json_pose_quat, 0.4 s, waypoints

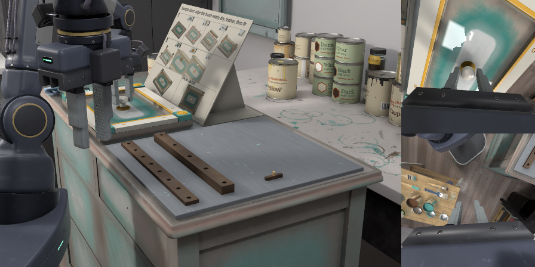R 353 -183 237, 0 0 -100, 50 86 -1, 26. L 163 584 51, -1 0 -100, -56 -83 0, 37. Base. Camera 587 -814 480, -14 93 -35, 99 14 -1
{"right": {"position": [0.353, -0.183, 0.237], "rotation": [0.002, -0.260, -0.965, 0.002], "gripper": 0.026}, "left": {"position": [0.163, 0.584, 0.051], "rotation": [0.001, 0.956, -0.294, -0.003], "gripper": 0.037}, "base": [0.000, 0.000, 0.000]}

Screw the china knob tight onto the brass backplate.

{"right": {"position": [0.353, -0.184, 0.237], "rotation": [0.003, -0.260, -0.965, 0.002]}, "left": {"position": [0.163, 0.584, 0.052], "rotation": [0.003, 0.990, 0.143, 0.001]}}
